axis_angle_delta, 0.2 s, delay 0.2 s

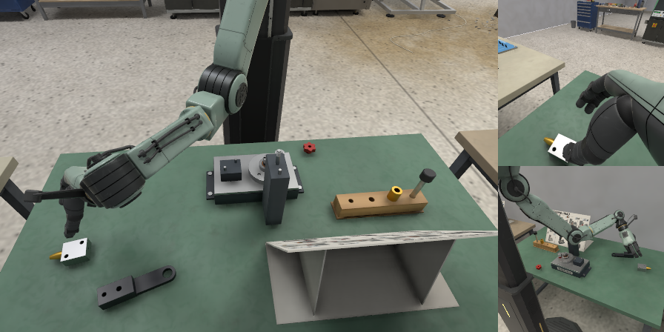R 486 -501 155, 14 -52 -84, -97 -26 -1, 68, tips 19 13 149, 31 100 150, 8 100 150, -13 48 80. Base. Camera 875 -175 677, -67 11 -73, 15 99 2

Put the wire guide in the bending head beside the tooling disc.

position: 0.1 0.0 -4.4; rotation: -0.28 0.96 0.00 0.1; gripper: 6.7; thumb: 0.0 0.0 0.0; index: 0.0 0.0 0.0; middle: 0.0 -0.1 0.0
base: 0.0 0.0 0.0
